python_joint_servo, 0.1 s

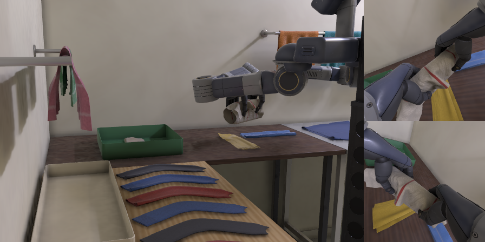R joints 44 85 -86 99 72 -55 41, 532 -75 155, -3 23 -97, 93 37 6, 18, tips 17 34 123, 20 70 125, 4 63 123, -12 62 122, -28 65 110. L joints 32 82 -84 104 51 -71 73, 518 23 155, 4 -22 -97, -99 11 -6, 20, tips 16 -27 125, 21 -69 126, 4 -56 125, -12 -55 121, -28 -58 109. Torso joints 487. Base. Camera -824 1296 468, 80 -56 -19, -57 -82 0
right.servo_j([0.771, 1.487, -1.497, 1.732, 1.249, -0.960, 0.712])
right.gripper.move(0.018)
right.move_thumb(0.017, 0.034, 0.123)
right.move_index(0.020, 0.070, 0.125)
right.move_middle(0.004, 0.063, 0.123)
right.move_ring(-0.012, 0.062, 0.122)
right.move_little(-0.028, 0.065, 0.110)
left.servo_j([0.557, 1.437, -1.464, 1.821, 0.884, -1.240, 1.267])
left.gripper.move(0.020)
left.move_thumb(0.016, -0.027, 0.125)
left.move_index(0.021, -0.069, 0.126)
left.move_middle(0.004, -0.056, 0.125)
left.move_ring(-0.012, -0.055, 0.121)
left.move_little(-0.028, -0.058, 0.109)
torso.move(0.487)
base.move(0.000, 0.000, 0.000)

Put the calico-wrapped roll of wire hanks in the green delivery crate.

right.servo_j([0.774, 1.486, -1.496, 1.733, 1.253, -0.958, 0.704])
right.gripper.move(0.003)
right.move_thumb(0.017, 0.049, 0.118)
right.move_index(0.020, 0.057, 0.122)
right.move_middle(0.004, 0.062, 0.123)
right.move_little(-0.028, 0.064, 0.110)
left.servo_j([0.560, 1.437, -1.462, 1.821, 0.887, -1.239, 1.263])
left.gripper.move(0.005)
left.move_thumb(0.015, -0.031, 0.124)
left.move_index(0.021, -0.066, 0.125)
left.move_little(-0.028, -0.057, 0.109)
base.move(0.005, 0.001, 0.018)
